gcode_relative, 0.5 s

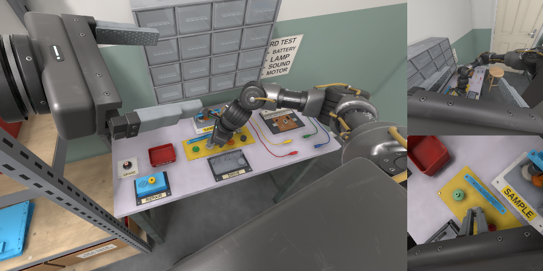R 519 -271 21, 27 33 -91, 78 -63 0, 9. L 321 -92 525, 11 -95 -30, -96 -3 -27, 110. Camera 117 -35 660, 55 -29 -78, -46 -89 0

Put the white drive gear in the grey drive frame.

T1 G91 G1 X-19.3 Y1.4 Z35.3 A0.3 B0.3 C3.1 S0.0
